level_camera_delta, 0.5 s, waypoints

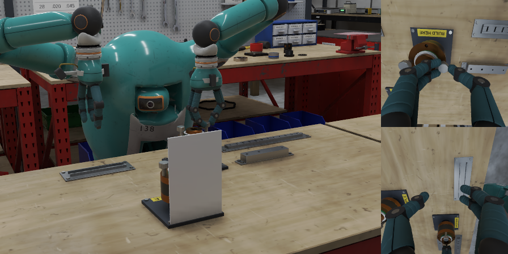R -245 294 1211, 0 100 -1, -45 1 89, 61, tips 0 -40 146, 12 38 147, -12 38 147. L 39 339 1347, 0 100 0, 90 0 44, 12, tips 0 15 145, 12 -14 146, -12 -15 146. Base. Camera 1320, 0 26 97, 100 2 0

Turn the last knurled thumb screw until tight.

R500500500500500500501t500499500i500500500m500501500 L500500499500619500488t500490496i500507498m500506498
